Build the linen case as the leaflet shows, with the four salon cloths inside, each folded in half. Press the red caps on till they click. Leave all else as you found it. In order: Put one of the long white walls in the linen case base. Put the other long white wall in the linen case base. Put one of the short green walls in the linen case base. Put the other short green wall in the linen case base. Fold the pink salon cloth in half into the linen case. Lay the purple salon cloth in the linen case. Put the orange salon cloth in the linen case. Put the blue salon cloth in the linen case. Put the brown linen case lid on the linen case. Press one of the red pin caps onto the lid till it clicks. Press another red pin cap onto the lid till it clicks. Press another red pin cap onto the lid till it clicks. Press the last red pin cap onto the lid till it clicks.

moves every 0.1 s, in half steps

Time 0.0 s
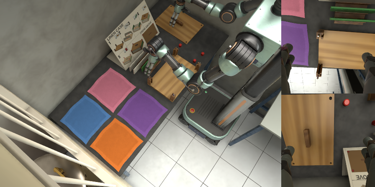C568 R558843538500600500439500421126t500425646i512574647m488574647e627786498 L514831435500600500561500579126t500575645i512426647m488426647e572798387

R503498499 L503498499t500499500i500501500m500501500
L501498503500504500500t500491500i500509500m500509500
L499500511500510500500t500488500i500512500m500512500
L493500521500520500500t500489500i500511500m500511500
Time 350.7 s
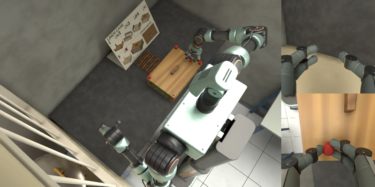C568 R577851457492599489420500561011t500484645i512511646m488513647e639749428 L448824324473592526576538447039t500529645i512472647m488472647e517800258

R469494448
R467494447
R467494447
R466494444
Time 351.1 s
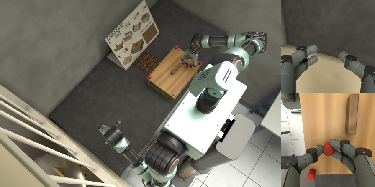C568 R570850445491599489420500561011t500484645i512511646m488513647e640755424 L448824324473592526576538447039t500529645i512472647m488472647e517800258

R470494446
R468494445i500487494m500482492
R468496445
R470496446498500499500
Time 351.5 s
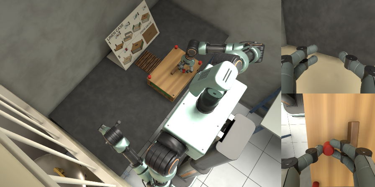C568 R563850434491599489420500561011t500484645i512511646m488513647e639765416 L448824324473592526576538447039t500529645i512472647m488472647e517800258

R475496449
R476496447
R478498446
R478498446
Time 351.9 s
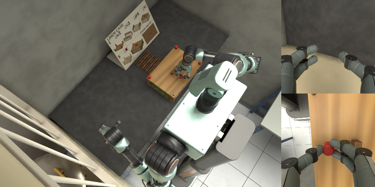C568 R558849423492599488420500561011t500484645i512511646m488513647e637775405 L448824324473592526576538447039t500529645i512472647m488472647e517800258

R480496447
R478496446
R479498444
R478498446
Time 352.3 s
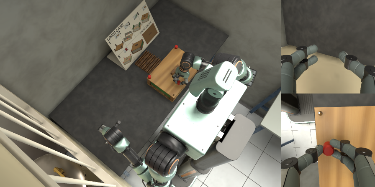C568 R554849413492599489420500561011t500484645i512511646m488513647e633785391 L448824324473592526576538447039t500529645i512472647m488472647e517800258

R480498447
R478498446
R480498447
R479498449
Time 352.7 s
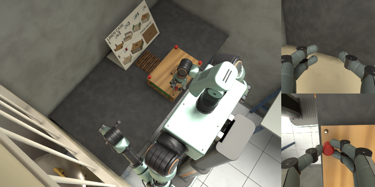C568 R550849402492599488420500561011t500484645i512511646m488513647e625792373 L448824324473592526576538447039t500529645i512472647m488472647e517800258

R484498458
R489498469
R496498482
hold
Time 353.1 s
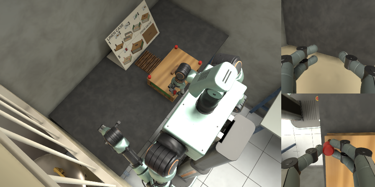C568 R547849396492599488420501561011t500484645i512511646m488513647e619794360 L448824324473592527576538447039t500529645i512472647m488472647e517800258

hold
hold
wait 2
R500500500
R502502501
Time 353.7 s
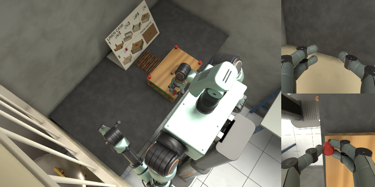C568 R547849396492599488420501561011t500484645i512511646m488513647e619794360 L448824324473592527576538447039t500529645i512472647m488472647e517800258

R502502501
hold
hold
hold
R500502500502500501500
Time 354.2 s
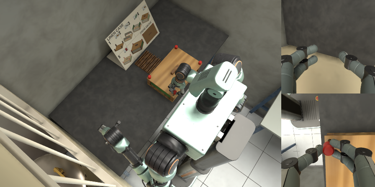C568 R547849397492599488420501561011t500484645i512511646m488513647e619794360 L448824324473592527576538447039t500529645i512472647m488472647e517800258

R500506500504500502500
R501510498504500500500t500517493i500487495m500481491
R499514497506500501500
R498516499
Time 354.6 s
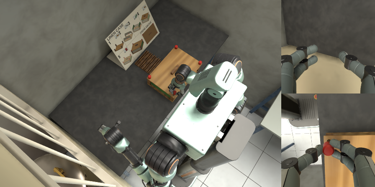C568 R547851397491599491420498561011t500483645i512511646m488513646e618794357 L448824324473592527576538447039t500529645i512472647m488472647e517800258

R500516500505500503500
R500512500t500518492
R501512498504500502500t500519492i500487494m500481491
R500510500i500486494m500480491
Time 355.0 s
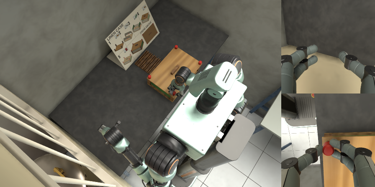C568 R547854397490599494420496560011t500483645i512511646m488512646e618793355 L448824324473592527576538447039t500529645i512472647m488472647e517800258

R502508501t500520491m500480490
R500506500
R503508499t500521491i500485494m500479490
R501508498t500521490i500485493
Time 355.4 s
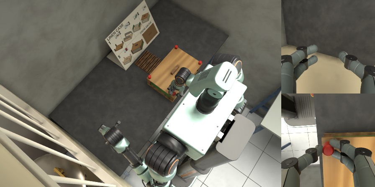C568 R547856397490599495420495560011t500483645i512511646m488512646e618793354 L448824324473592527576538447039t500529645i512472647m488472647e517800258

R503508499t500522490m500479489
R500506500
R500506500t500523489i500484493m500478489
R500506500
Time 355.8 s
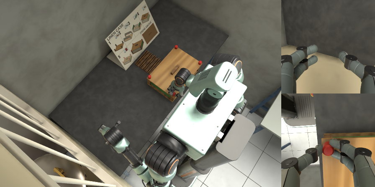C568 R547858397490599495420495560011t500483645i512511646m488512646e617793354 L448824324473592527576538447039t500529645i512472647m488472647e517800258

Rt500524489m500477489
R503502499t500524488i500483492
hold
hold
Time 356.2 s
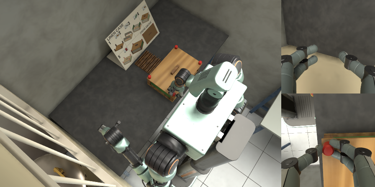C568 R547859397490599495420495560010t500483645i512511646m488512646e618793354 L448824324473592527576538447039t500529645i512472647m488472647e517800258

R500498500
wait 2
R501500498
R501502498
R501504498
R502504501
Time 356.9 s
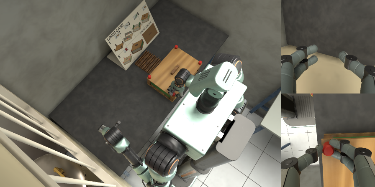C568 R547859397490599495420495560010t500484645i512511646m488512646e617793354 L448824324473592527576538447039t500529645i512472647m488472647e517800258

R502506501
R501508498
R501510498
hold
R502512501
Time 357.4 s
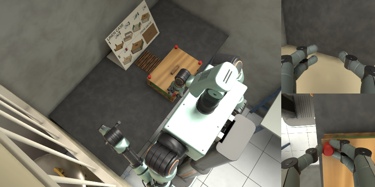C568 R547859397490599495420495560010t500484645i512510646m488512646e617793354 L448824324473592527576538447039t500529645i512472647m488472647e517800258

R502514501
hold
R500514500
hold
Rt500524488i500482492m500480491
R500514500
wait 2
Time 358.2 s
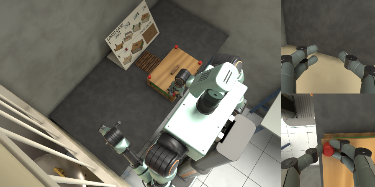C568 R547860397490599495421495560010t500484644i512510646m488512646e617794355 L448824323473592527576538447039t500529645i512472647m488472647e517800258

R500512500
R500510500
R500506500
R500504500
R500500500
R500498500
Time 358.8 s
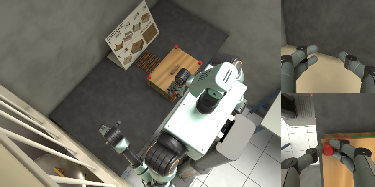C568 R547859397490599494420495560010t500484644i512511646m488513646e617794355 L448824324473592527576538447039t500529645i512472647m488472647e517800258

R500496500
R500494500
Rt500522490i500483492m500481491
Rt500524488i500481491m500479490
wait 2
Rt500513495i500490496m500489496
Rt500501500i500499500m500500501
Rt500499500i500501500m500502500
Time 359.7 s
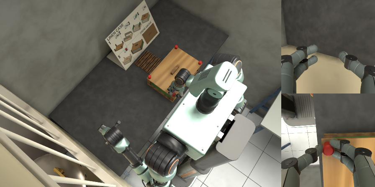C568 R547859397490599495420495560013t500482645i512512647m488514647e617793354 L448824324473592527576538447039t500529645i512472647m488472647e517800258

Rt500498500i500503500m500503500
Rt500497499i500504499m500504499
Rt500492499i500512499m500510499
Rt500487500i500515500m500513500
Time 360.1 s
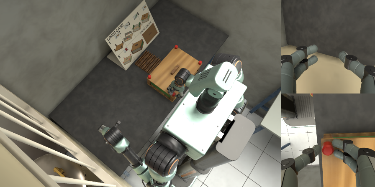C568 R547859397490599495420495560025t500476644i512519646m488520646e617793355 L448824324473592527576538447039t500529645i512472647m488472647e517800258

Rt500491501m500510500
Rt500497501i500507501
hold
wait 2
R501492498t500496500i500504500m500504500
